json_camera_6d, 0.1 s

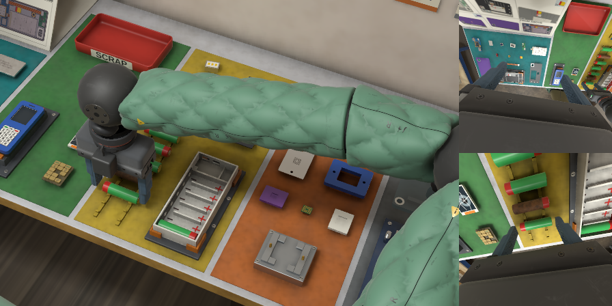R -176 53 1125, -5 64 76, 92 33 -22, 77. L -426 -383 1121, -5 65 76, 86 42 -30, 110. Camera 932, 5 -65 -76
{"right": {"position": [-0.176, 0.053, 1.125], "rotation": [0.393, -0.690, 0.608, 0.918, 0.329, -0.220], "gripper": 0.077}, "left": {"position": [-0.426, -0.383, 1.121], "rotation": [0.512, -0.638, 0.576, 0.858, 0.418, -0.299], "gripper": 0.110}}

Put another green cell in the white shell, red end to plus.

{"right": {"position": [-0.175, 0.055, 1.127], "rotation": [0.396, -0.688, 0.608, 0.917, 0.331, -0.222], "gripper": 0.054}, "left": {"position": [-0.426, -0.383, 1.121], "rotation": [0.512, -0.638, 0.576, 0.858, 0.418, -0.300], "gripper": 0.110}}
